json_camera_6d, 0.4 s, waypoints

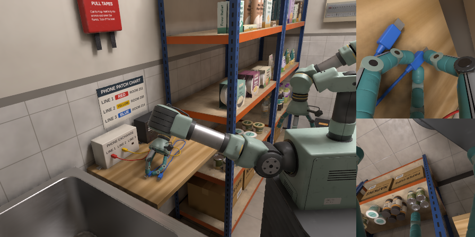R 526 58 1036, 6 92 39, -100 5 3, 142, tips 0 -82 147, 71 41 147, -71 41 147. L -118 229 986, -34 90 -28, -42 -41 -81, 15, tips 0 21 147, 14 -3 144, -12 -2 143. Base. Camera 600, -6 -92 -39
{"right": {"position": [0.526, 0.058, 1.036], "rotation": [-0.007, 0.387, -0.922, -0.998, 0.055, 0.031], "gripper": 0.142, "thumb": [0.000, -0.082, 0.147], "index": [0.071, 0.041, 0.147], "middle": [-0.071, 0.041, 0.147]}, "left": {"position": [-0.118, 0.229, 0.986], "rotation": [0.843, 0.156, -0.515, -0.418, -0.414, -0.809], "gripper": 0.015, "thumb": [0.000, 0.021, 0.147], "index": [0.014, -0.003, 0.144], "middle": [-0.012, -0.002, 0.143]}, "base": [0.000, 0.000, 0.000]}

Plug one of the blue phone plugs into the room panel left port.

{"right": {"position": [0.526, 0.058, 1.036], "rotation": [-0.007, 0.388, -0.922, -0.998, 0.054, 0.030], "gripper": 0.142, "thumb": [0.000, -0.082, 0.147], "index": [0.071, 0.041, 0.147], "middle": [-0.071, 0.041, 0.147]}, "left": {"position": [-0.113, 0.153, 0.996], "rotation": [0.698, 0.233, -0.677, -0.546, -0.439, -0.714], "gripper": 0.001, "thumb": [0.000, 0.021, 0.147], "index": [0.001, -0.002, 0.138], "middle": [0.001, -0.002, 0.137]}, "base": [0.000, 0.000, 0.000]}
